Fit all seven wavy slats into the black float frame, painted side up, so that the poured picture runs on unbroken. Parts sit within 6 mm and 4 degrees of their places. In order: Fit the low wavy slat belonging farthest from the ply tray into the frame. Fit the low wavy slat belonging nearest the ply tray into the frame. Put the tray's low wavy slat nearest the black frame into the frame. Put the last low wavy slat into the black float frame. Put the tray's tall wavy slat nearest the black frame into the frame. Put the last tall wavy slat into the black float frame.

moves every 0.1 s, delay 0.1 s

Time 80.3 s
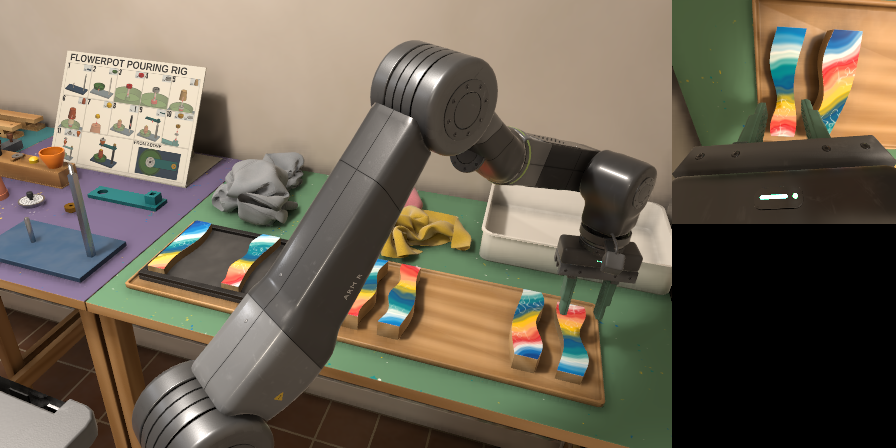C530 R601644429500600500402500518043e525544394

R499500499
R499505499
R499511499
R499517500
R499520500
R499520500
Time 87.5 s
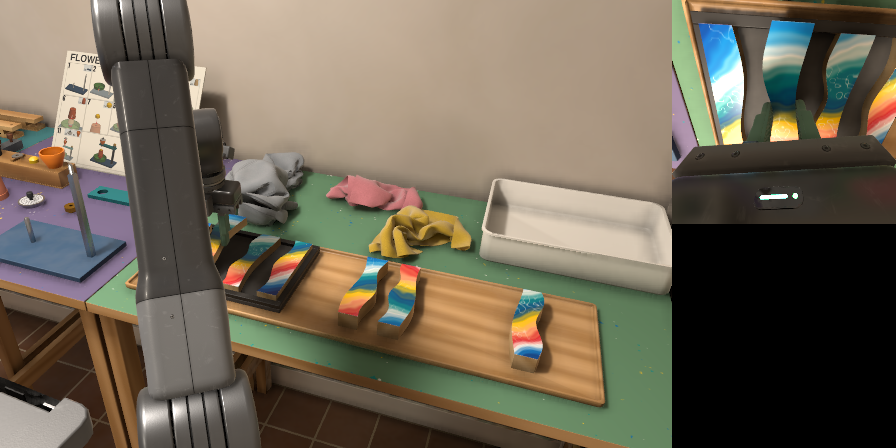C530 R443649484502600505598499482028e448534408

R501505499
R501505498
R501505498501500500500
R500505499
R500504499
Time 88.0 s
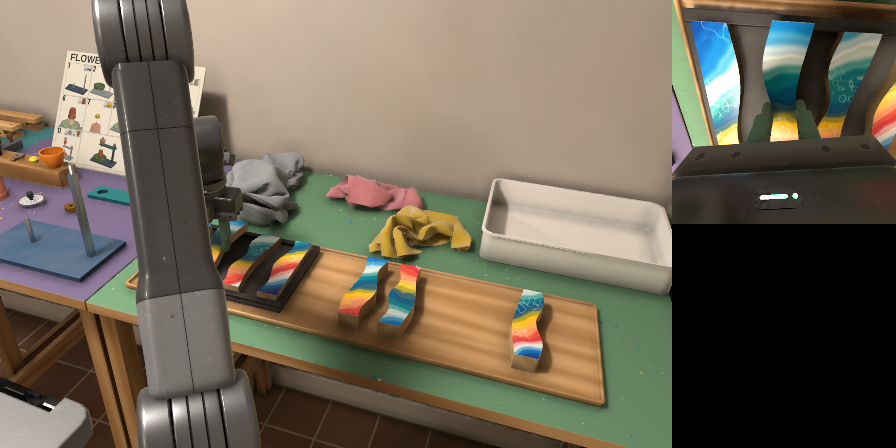C530 R443653484502600506598499482028e448535409

R500502497
R500500496
R500500496499500501500
R500502498497500501500
R500502499497500501500
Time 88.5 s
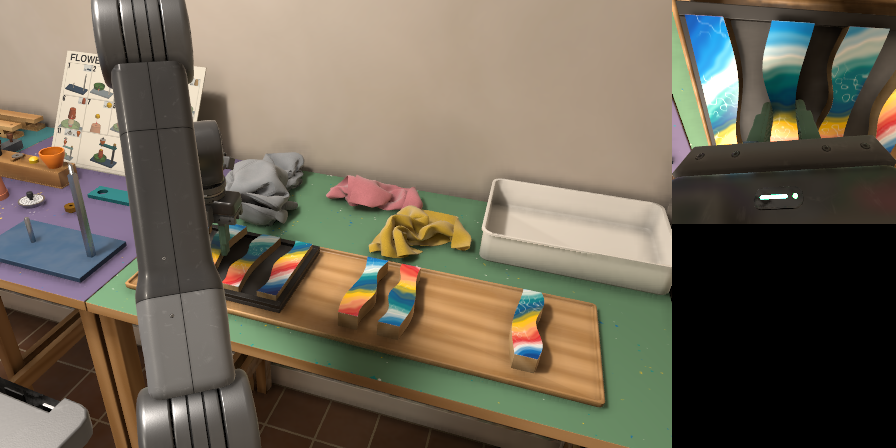C530 R443654483501600505598500482028e448535409

R500502500497500501500
R501501499
R502502499
hold
hold
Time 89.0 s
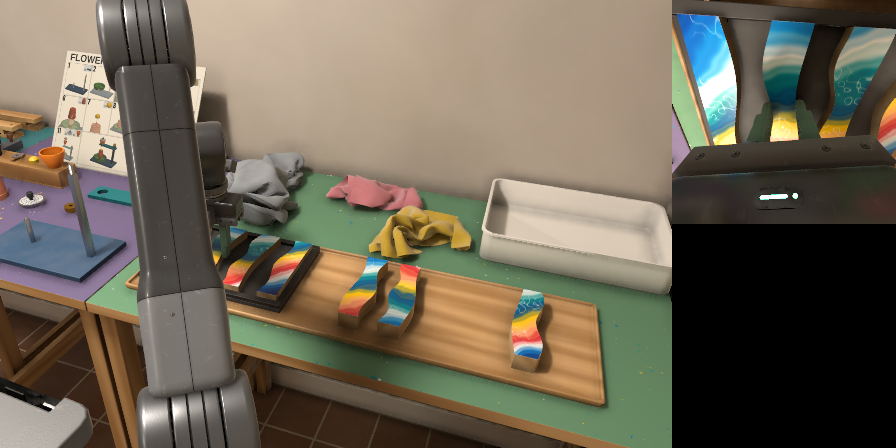C530 R443656483500600501598500482028e448537412

R500500500500500500514
R500500499500500500511
hold
hold
hold
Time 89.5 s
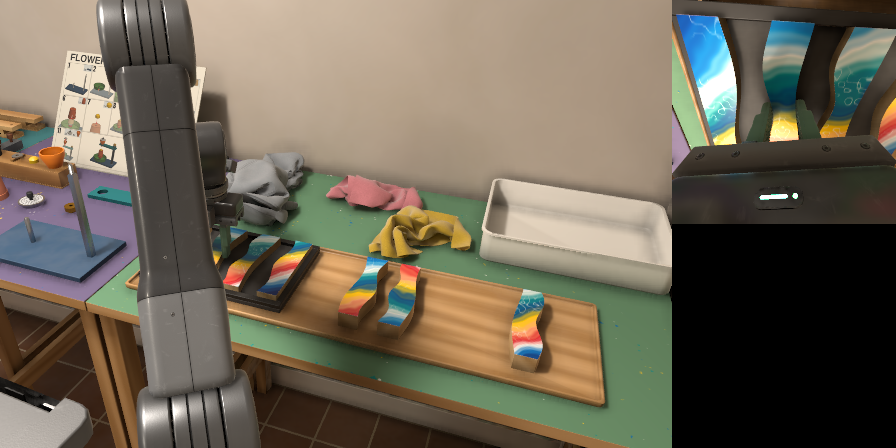C530 R443656483500600501598500482039e448537412

hold
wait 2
R502491499
R505481498500501500519
R515471493500502500500
R526466487500503500500
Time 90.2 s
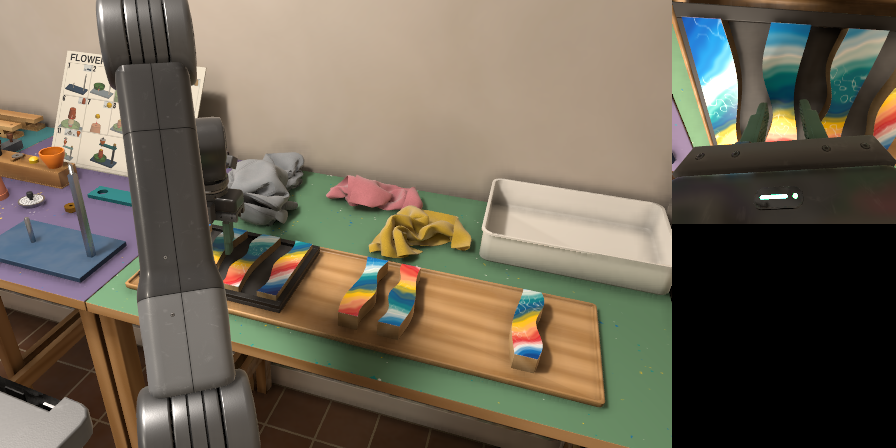C530 R445651483500600501598500481039e450534408

R540469481500505501500
R549478478500507500500
R555489475500508500500
R558497474499508500500
R560500473499508500500
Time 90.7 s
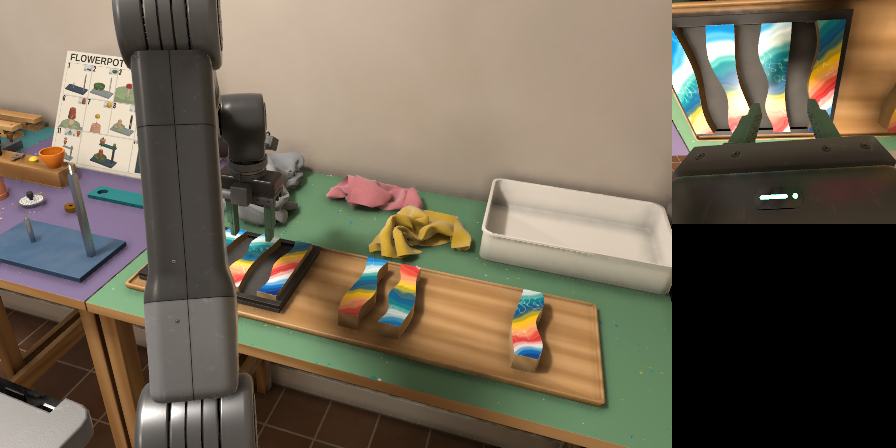C530 R469639472499600501595501470058e463526396

R559502473500508499500
R559502473500508499500
R558502474499508500500
R554502476499507500500
R547502479500506499500
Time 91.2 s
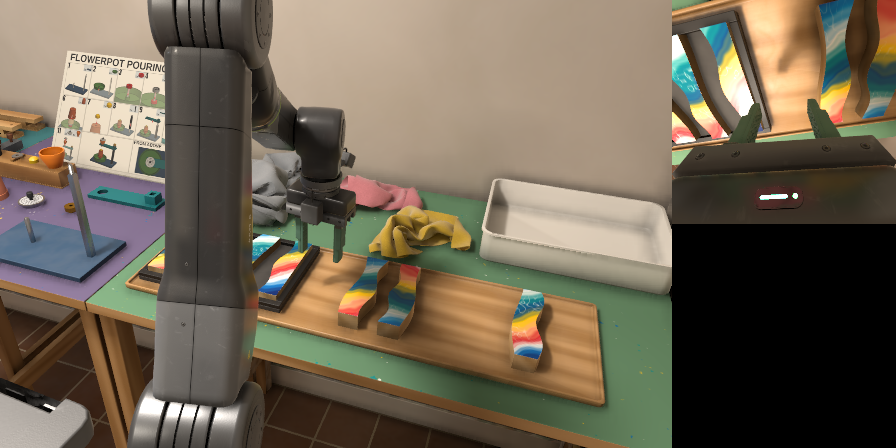C530 R501640459499600500590501456058e474524391

R534501484500505499500
R522501489
R511500495500501499500
hold
hold
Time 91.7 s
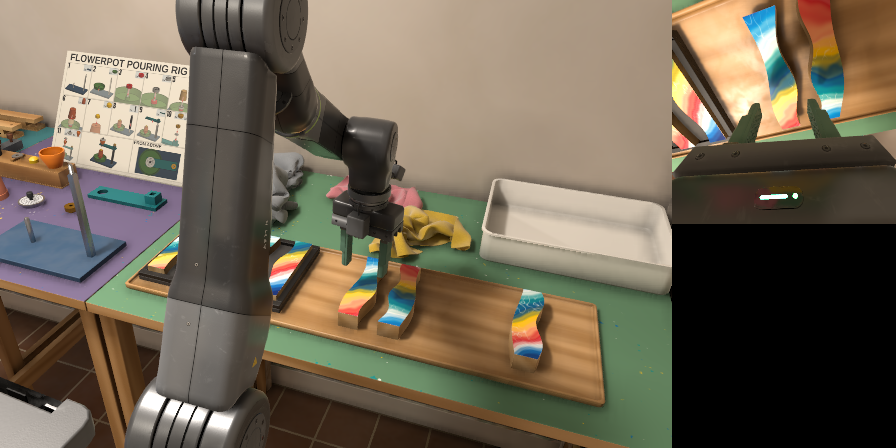C530 R515641453499600500587501451058e478524390

hold
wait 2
R499500499
R499500500
R499500500
hold
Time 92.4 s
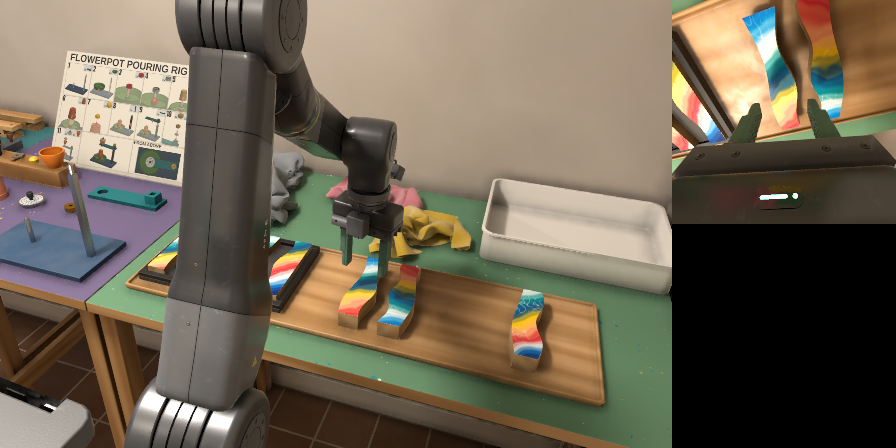C530 R514641453500600500587500451058e478524390

hold
R499506499
R499513499
R500518499
R500521499
R500522499
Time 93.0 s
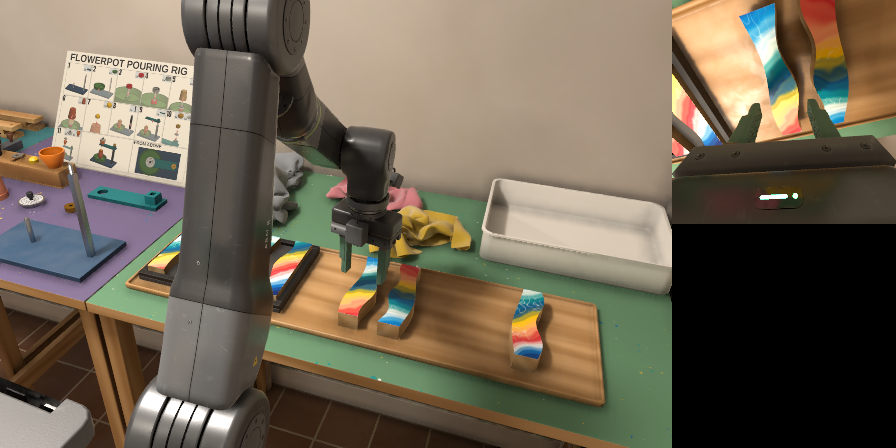C530 R514646453500600500587500451058e479525393

R499520499
R500514499
R500509499
R500504499
R499501499
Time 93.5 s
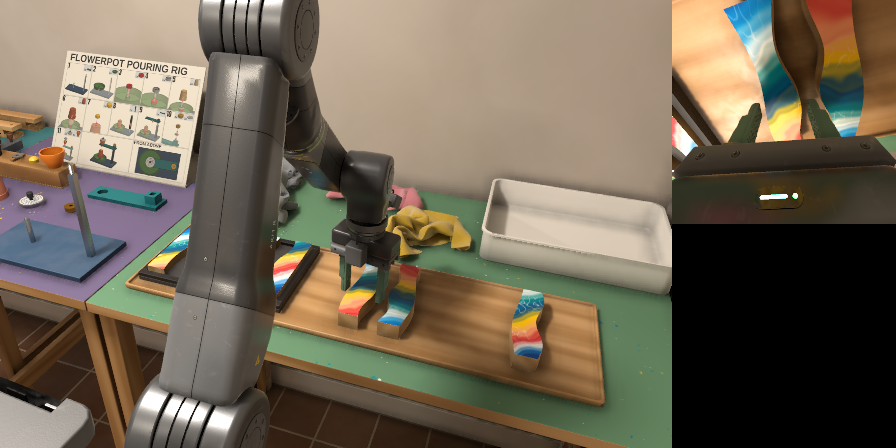C530 R514656453500600500587500451058e481529400

hold
R500499499500500500460
R500499499500500500460
R500499499500500500460
R499500499500500500460
R500500499500500500490
